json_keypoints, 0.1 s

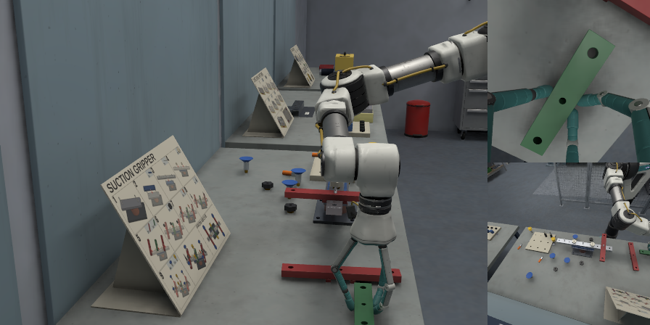R 474 61 20, 0 0 -100, -91 41 0, 29, tips 0 -30 199, 9 13 196, -10 13 196. Base. Camera 969 981 603, -25 -93 -27, -97 26 0
{"arm": {"points": [473.8, 61.9, 140.0, 496.1, 51.4, 20.1, 451.8, 71.3, 20.0], "thumb": [0.0, -30.0, 198.8], "index": [8.8, 12.9, 196.0], "middle": [-10.4, 12.6, 195.7]}, "base": [0.0, 0.0, 0.000]}

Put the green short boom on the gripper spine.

{"arm": {"points": [473.7, 61.7, 164.2, 489.3, 54.2, 44.2, 458.5, 68.1, 44.1], "thumb": [0.0, -3.9, 190.8], "index": [4.3, -8.7, 190.5], "middle": [-6.0, -7.4, 191.2]}, "base": [0.1, 0.1, 0.000]}
